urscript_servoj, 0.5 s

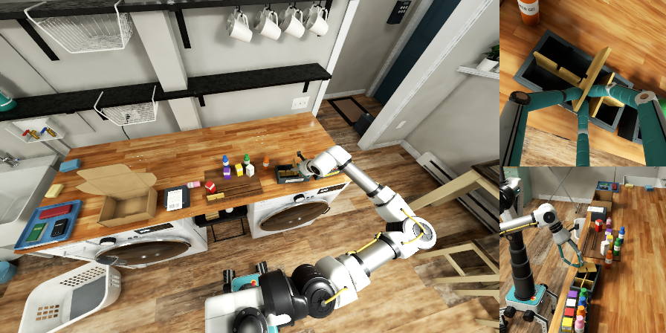R joints 121 80 -107 109 -99 74 -58, 558 -391 1149, 53 -3 -85, -4 -100 1, 7, tips 0 -7 199, 10 6 200, -10 6 200. Torso joints 418. Camera 55 -25 1935, 59 -10 -80, -18 -98 -1
servoj([2.1089, 1.3940, -1.8648, 1.9096, -1.7206, 1.2860, -1.0041])
rq_move(245)
set_thumb([0.000, -0.007, 0.199])
set_index([0.010, 0.006, 0.200])
set_middle([-0.010, 0.006, 0.200])
set_torso([0.418])

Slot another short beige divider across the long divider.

servoj([2.1195, 1.2417, -1.8832, 1.6995, -1.5572, 1.4500, -1.0609])
rq_move(250)
set_thumb([0.000, 0.008, 0.194])
set_index([0.007, -0.006, 0.196])
set_middle([-0.007, -0.004, 0.197])
